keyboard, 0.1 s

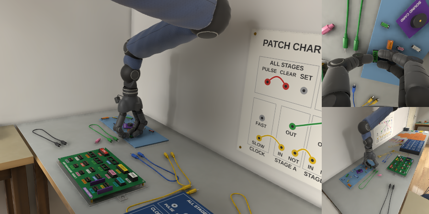R -107 494 1165, 0 100 0, 69 0 73, 9, tips 0 -16 159, 15 15 160, -15 15 160. Camera 507, 1 30 95, 100 -4 0

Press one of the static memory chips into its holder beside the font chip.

> r5 w1 x9 thumb 0 1 -1
